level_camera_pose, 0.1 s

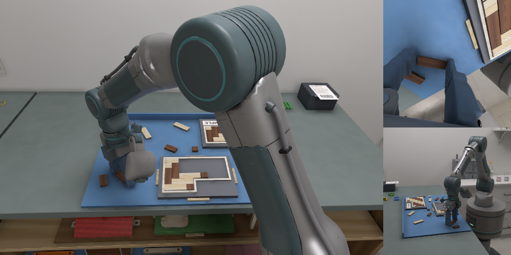R -151 570 485, 13 99 -12, 70 -17 -69, 63. Base. Camera 597, 2 61 79, 100 -4 0
R462643371513599488570483431063 B500500500

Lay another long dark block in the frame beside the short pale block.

R462642371513598488570483431057
